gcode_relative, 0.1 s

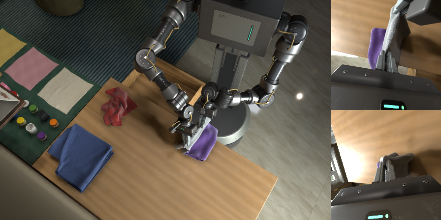R 608 -45 947, 41 26 -88, -14 -93 -35, 7. L 485 -8 944, 55 5 -83, -18 -97 -18, 7. Base. Camera 1184 118 2482, -41 -20 -89, -38 92 -3

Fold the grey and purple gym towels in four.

T1 G91 G1 X1.0 Y4.0 Z-6.3 A0.0 B0.0 C0.0 S2.9
T2 G91 G1 X1.3 Y3.9 Z-6.7 A0.0 B0.0 C0.0 S3.8
